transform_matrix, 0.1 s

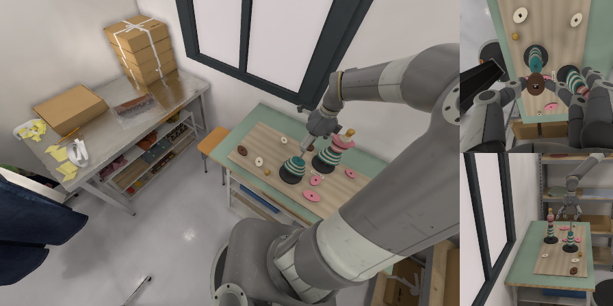R 509 -68 278, 0 0 -100, 82 -58 0, 32, tips 0 -30 176, 30 95 176, 0 26 177, -30 95 176. Base. Camera 10 171 868, 55 11 -83, 19 -98 0
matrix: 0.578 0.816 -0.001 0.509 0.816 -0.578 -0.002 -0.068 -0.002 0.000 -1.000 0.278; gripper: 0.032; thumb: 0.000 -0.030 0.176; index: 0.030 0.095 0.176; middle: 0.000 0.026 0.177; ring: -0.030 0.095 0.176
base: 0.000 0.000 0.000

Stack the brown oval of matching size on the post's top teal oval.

matrix: 0.435 0.900 -0.001 0.509 0.900 -0.435 -0.002 -0.068 -0.002 0.000 -1.000 0.274; gripper: 0.018; thumb: 0.000 -0.022 0.173; middle: 0.000 0.015 0.174
